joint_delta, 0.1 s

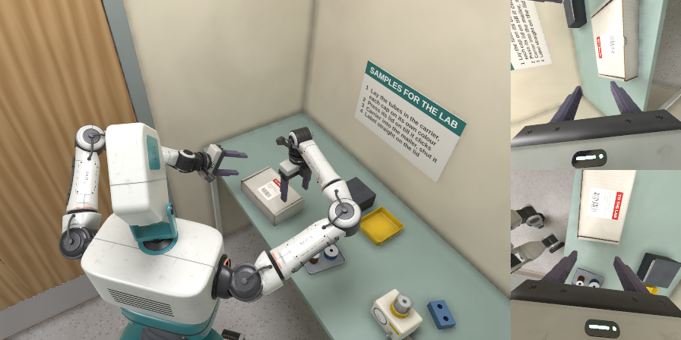R joints 113 48 -101 86 -75 97 -13, 505 -292 187, 0 0 -100, 77 -64 0, 90. L joints 120 20 -125 104 -136 26 -5, 593 -55 188, 64 -54 -54, -42 35 -84, 70. Torso joints 316. Base. Camera -383 -380 1196, 68 18 -71, 25 -97 0

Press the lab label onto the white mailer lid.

R501500500498501504499500 L524501484491536476478500 B500500500
